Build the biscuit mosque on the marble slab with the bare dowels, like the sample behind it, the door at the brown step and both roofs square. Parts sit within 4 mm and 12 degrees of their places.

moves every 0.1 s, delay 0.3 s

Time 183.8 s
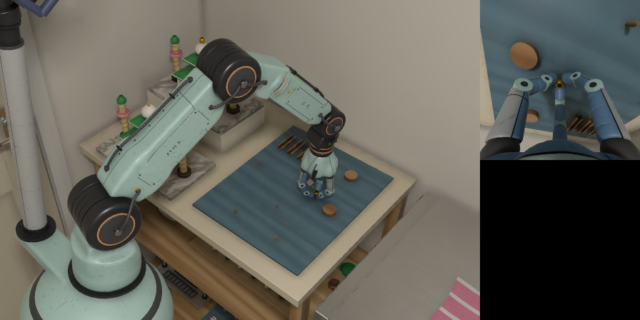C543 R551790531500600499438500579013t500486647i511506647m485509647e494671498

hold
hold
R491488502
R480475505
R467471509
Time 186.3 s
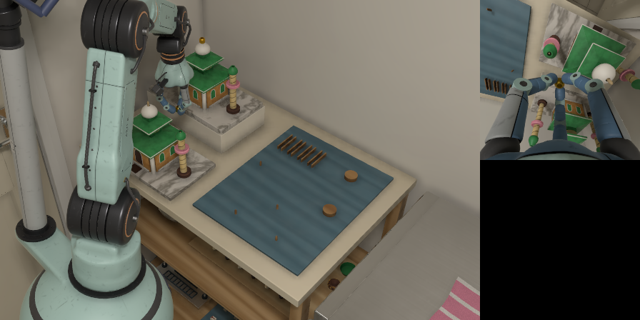C543 R455740564501600499438501579013t500486646i511506647m485509647e443640487

R476500510
R488503505
R496501502
hold
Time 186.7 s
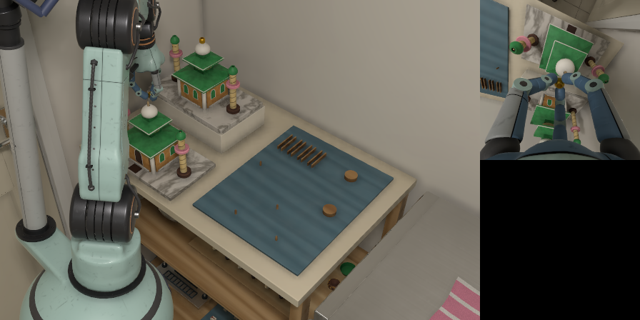C543 R440737570500600499438501579013t500486646i511506647m485509646e440640491

hold
R501506500
R502511500
R501512500
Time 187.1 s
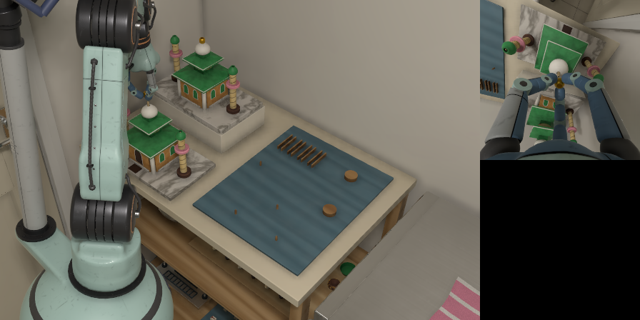C543 R439737570500600499438501579013t500486646i511506647m485509646e440641492

R500510499
R500507499
R500505500
R500504500
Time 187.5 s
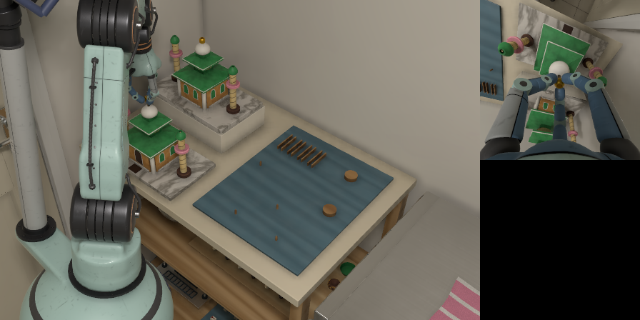C543 R439742570500600499438501579013t500486646i511506647m485509646e440641493

R500504500
R500503500
hold
hold
